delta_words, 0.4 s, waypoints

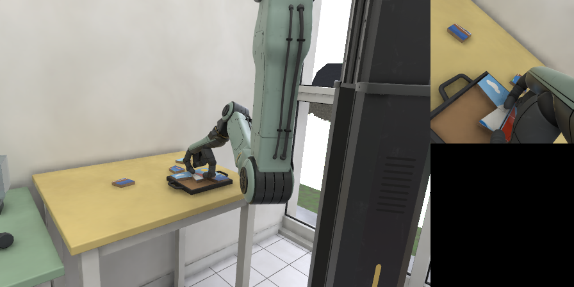R -41 353 956, -2 100 -4, -77 1 63, 25, tips 23 26 129, 22 87 131, 8 54 76, -13 52 67. Camera 1138, 1 24 97, 100 -4 0

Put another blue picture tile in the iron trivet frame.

R left 17 up 28 away 50 tipaway 1 open 5t500497499i499504500m500498511r500497510
